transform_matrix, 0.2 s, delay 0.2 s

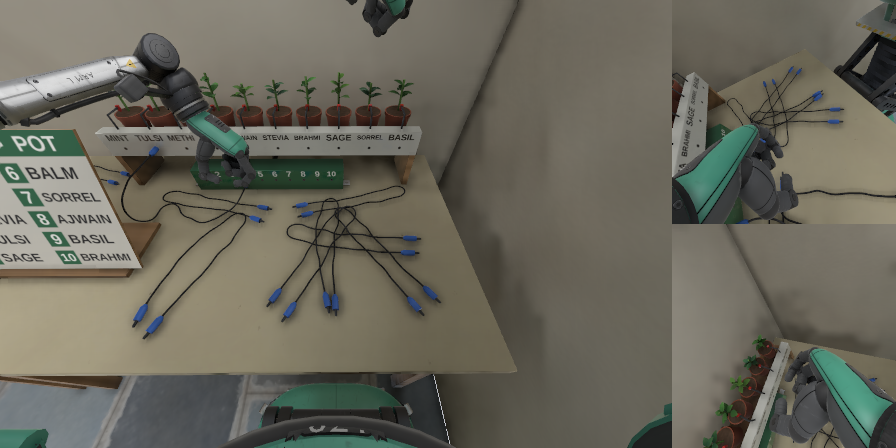R 596 -37 429, 66 37 -66, 11 -91 -40, 14, tips 17 27 106, 17 68 108, 6 43 74, -10 40 66, -21 39 60. L 504 226 173, -26 21 -94, 0 98 22, 14, tips 17 -27 106, 17 -67 107, 7 -44 74, -10 -40 66, -22 -39 60. Base. Head 0 43. Camera 136 0 491, 64 0 -77, 0 -100 0
right matrix: 0.747 0.114 0.655 0.596 -0.187 -0.909 0.371 -0.037 0.638 -0.400 -0.658 0.429; gripper: 0.014; thumb: 0.017 0.027 0.106; index: 0.017 0.068 0.108; middle: 0.006 0.043 0.074; ring: -0.010 0.040 0.066; little: -0.021 0.039 0.060
left matrix: -0.965 -0.003 -0.264 0.504 -0.062 0.975 0.213 0.226 0.257 0.222 -0.941 0.173; gripper: 0.014; thumb: 0.017 -0.027 0.106; index: 0.017 -0.067 0.107; middle: 0.007 -0.044 0.074; ring: -0.010 -0.040 0.066; little: -0.022 -0.039 0.060
base: 0.000 0.000 0.000
head: 0.001 0.750

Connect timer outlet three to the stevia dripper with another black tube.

right matrix: 0.731 0.107 0.674 0.596 -0.185 -0.920 0.346 -0.039 0.657 -0.377 -0.652 0.422; thumb: 0.017 0.027 0.107
left matrix: -0.901 -0.291 -0.322 0.519 -0.322 0.946 0.047 0.226 0.290 0.146 -0.946 0.154; index: 0.018 -0.067 0.108; ring: -0.010 -0.040 0.065; little: -0.021 -0.039 0.059
